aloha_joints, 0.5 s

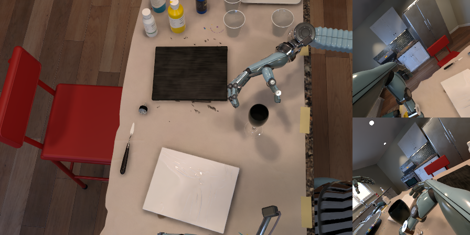R joints -8 56 17 103 130 -55 8, 434 -274 132, -17 96 -23, 98 18 0, 103, tips 16 29 127, 25 148 127, 6 149 127, -11 149 122, -28 150 106. L joints 82 61 -35 108 60 -97 54, 580 149 310, 0 0 -100, -100 0 0, 108, tips 16 -23 126, 25 -155 127, 6 -155 127, -11 -156 122, -28 -156 103. Torso joints 405. Camera 533 149 1148, 12 -33 -94, -99 -10 -9
[1.429, 1.060, -0.619, 1.887, 1.050, -1.685, 0.947, 1.00, 0.016, -0.023, 0.126, 0.025, -0.155, 0.127, 0.006, -0.155, 0.127, -0.011, -0.156, 0.122, -0.028, -0.156, 0.103, -0.136, 0.972, 0.298, 1.805, 2.273, -0.958, 0.143, 0.95, 0.016, 0.029, 0.127, 0.025, 0.148, 0.127, 0.006, 0.149, 0.127, -0.011, 0.149, 0.122, -0.028, 0.150, 0.106, 0.405]

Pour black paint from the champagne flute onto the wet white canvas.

[1.429, 1.060, -0.619, 1.887, 1.050, -1.685, 0.947, 1.00, 0.016, -0.023, 0.126, 0.025, -0.155, 0.127, 0.006, -0.155, 0.127, -0.011, -0.156, 0.122, -0.028, -0.156, 0.103, -0.157, 0.959, 0.259, 1.918, 2.216, -0.863, 0.199, 0.80, 0.016, 0.036, 0.127, 0.025, 0.138, 0.127, 0.006, 0.139, 0.127, -0.011, 0.139, 0.122, -0.028, 0.139, 0.106, 0.404]
